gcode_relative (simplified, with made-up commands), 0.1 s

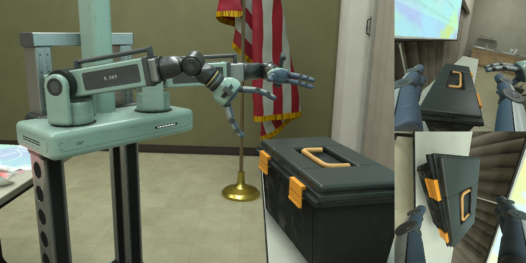R 549 170 346, 54 55 -64, 36 54 76, 126, tips 0 -75 145, 12 74 146, -12 74 146. L 531 386 430, 81 -58 -7, -57 -81 11, 126, tips 0 75 145, 12 -74 147, -12 -74 147. Camera 1283 -800 578, -69 68 -23, 70 71 -1

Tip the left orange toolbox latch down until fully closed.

M2
